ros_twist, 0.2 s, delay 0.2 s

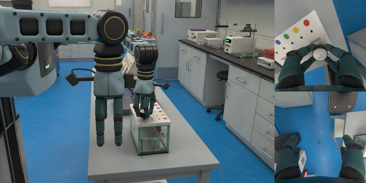R 349 -383 279, 0 0 -100, 0 100 0, 112, tips 19 -66 131, 19 66 131, -19 66 131, -19 -66 131. L 461 -43 163, -1 0 -100, -40 -92 0, 21, tips 18 18 130, 19 -19 130, -19 -17 130, -19 16 131. Base. Camera 375 -918 540, 6 95 -32, 100 -7 0

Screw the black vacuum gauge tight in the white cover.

right_twist: {linear: {x: 0.000, y: 0.000, z: 0.000}, angular: {x: 0.00, y: 0.00, z: 0.00}}
right_gripper: {position: 0.112}
right_thumb: {thumb_x: 0.000, thumb_y: 0.000, thumb_z: 0.000}
right_index: {index_x: 0.000, index_y: 0.000, index_z: 0.000}
right_middle: {middle_x: 0.000, middle_y: 0.000, middle_z: 0.000}
right_ring: {ring_x: 0.000, ring_y: 0.000, ring_z: 0.000}
left_twist: {linear: {x: 0.002, y: 0.000, z: -0.001}, angular: {x: -0.02, y: 0.00, z: -2.00}}
left_gripper: {position: 0.006}
left_thumb: {thumb_x: 0.001, thumb_y: -0.007, thumb_z: -0.003}
left_index: {index_x: 0.000, index_y: 0.000, index_z: 0.000}
left_middle: {middle_x: 0.000, middle_y: 0.000, middle_z: 0.000}
left_ring: {ring_x: 0.000, ring_y: 0.000, ring_z: 0.000}
cmd_vel: {linear: {x: 0.000, y: 0.000}, angular: {z: 0.00}}
